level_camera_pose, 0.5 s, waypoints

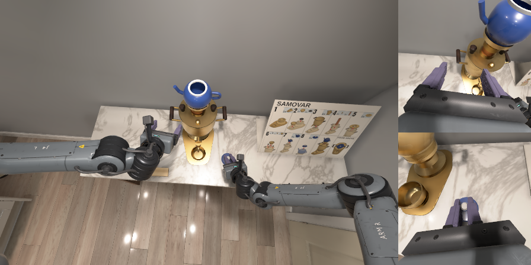R 141 882 210, -17 68 71, 97 0 23, 17. L -115 611 258, 15 63 76, 98 0 -19, 80. Base. Head 5 69. Camera 915, 0 93 36, 100 0 0
R535721302483568571597500523017 L471653314515563576598500481080 B500500500 E500500

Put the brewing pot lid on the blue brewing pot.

R535715302483568571597500523000 L463664310520564574597500474079
